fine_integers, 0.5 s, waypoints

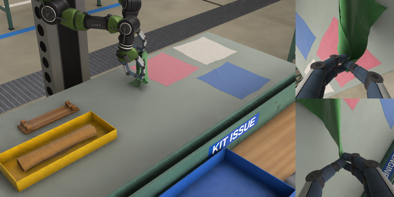R 496 -8 936, 35 34 -87, 62 61 49, 0, tips 0 -6 145, 12 3 145, -12 2 146. L 300 192 936, 40 30 -86, -71 -50 -50, 0, tips 0 5 145, 12 -3 146, -12 -3 145. Base. Camera 1497 -982 1724, -59 60 -54, 71 71 2
49581,-839,93608,11075,26446,6866,0,0,-646,14460,1151,255,14539,-1152,230,14606,30031,19155,93644,-23543,12144,-3105,0,0,544,14455,1151,-252,14582,-1152,-280,14544,0,0,0

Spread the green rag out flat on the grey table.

54933,703,98439,10500,25095,9267,0,0,2454,12378,1152,-2037,13187,-1151,-2219,13109,34826,21259,98629,-22510,10216,-3753,0,0,-2492,12402,1151,2157,13161,-1152,1999,13142,6,3,0
